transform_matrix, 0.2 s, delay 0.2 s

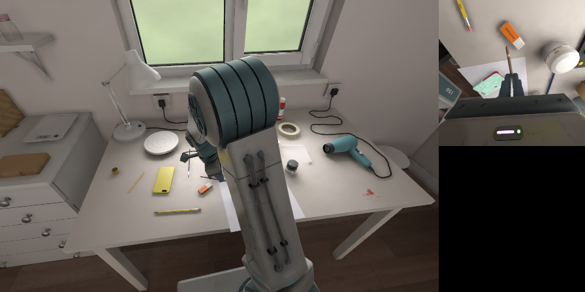R 462 37 831, -4 -30 -95, 99 -11 -1, 5. Base. Head -11 42. Camera 5 134 1421, 72 -14 -67, -20 -98 0
matrix: 0.100 0.994 -0.037 0.462 0.949 -0.106 -0.296 0.037 -0.298 -0.005 -0.954 0.831; gripper: 0.005
base: 0.000 0.000 0.000
head: -0.197 0.740

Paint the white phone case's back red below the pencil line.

matrix: 0.161 0.987 0.003 0.532 0.985 -0.161 0.054 0.060 0.053 -0.006 -0.999 0.891; gripper: 0.000
